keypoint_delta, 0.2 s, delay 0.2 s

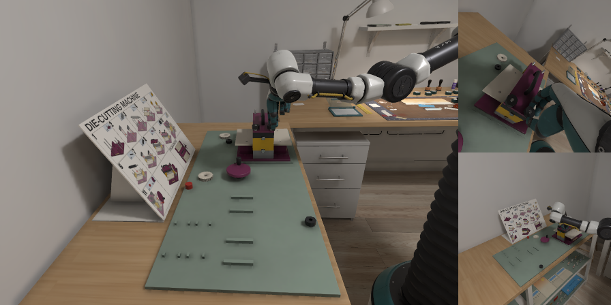R 131 314 838, 2 100 0, 10 0 100, 12, tips 16 31 124, 23 64 125, 6 53 122, -10 43 56, -22 42 51. Base. Camera 455, -2 44 90, 100 4 0

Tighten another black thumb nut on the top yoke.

R495499501497501487499501513t501493500i501507500m500509501r500500501l500499502 B500500500
